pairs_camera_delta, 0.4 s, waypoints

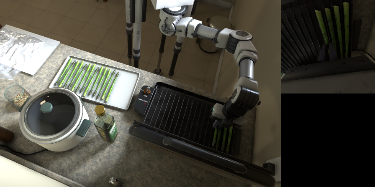R 322 134 791, -5 54 84, 94 31 -14, 9. Base. Camera 1756, 3 -49 -87

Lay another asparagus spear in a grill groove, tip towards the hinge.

position x=+0 y=+5 z=+9 grip=-2 | base forward=-1 left=+0 turn_left=+0.0
